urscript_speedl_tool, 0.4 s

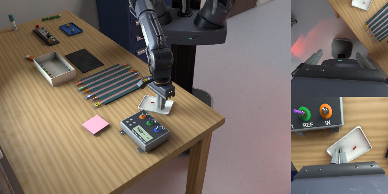R 43 775 888, 0 100 0, -60 0 80, 4. L 207 486 1150, 0 100 0, -98 0 20, 110. Camera 1597, -2 63 77, 100 3 0

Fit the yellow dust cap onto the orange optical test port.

speedl(in_tool([-0.001, -0.001, -0.005, 0.00, 0.00, 0.97]), a=5) # right
rq_move(255) # right
speedl(in_tool([0.000, 0.000, 0.000, 0.00, 0.00, 0.00]), a=5) # left
rq_move(0) # left
